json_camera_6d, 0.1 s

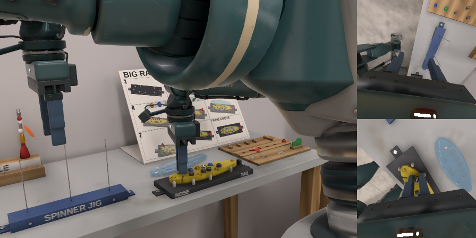R 8 119 785, 3 97 22, -20 -21 96, 13. L -211 23 540, 3 97 23, -53 -18 83, 63. Base. Camera 341, -3 -97 -23
{"right": {"position": [0.008, 0.119, 0.785], "rotation": [-0.979, 0.075, -0.188, -0.200, -0.214, 0.956], "gripper": 0.013}, "left": {"position": [-0.211, 0.023, 0.540], "rotation": [-0.849, 0.147, -0.508, -0.528, -0.181, 0.830], "gripper": 0.063}, "base": [0.000, 0.000, 0.000]}

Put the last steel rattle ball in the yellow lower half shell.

{"right": {"position": [0.009, 0.121, 0.786], "rotation": [-0.979, 0.075, -0.188, -0.200, -0.214, 0.956], "gripper": 0.028}, "left": {"position": [-0.211, 0.023, 0.540], "rotation": [-0.849, 0.147, -0.508, -0.528, -0.181, 0.830], "gripper": 0.063}, "base": [0.000, 0.000, 0.000]}
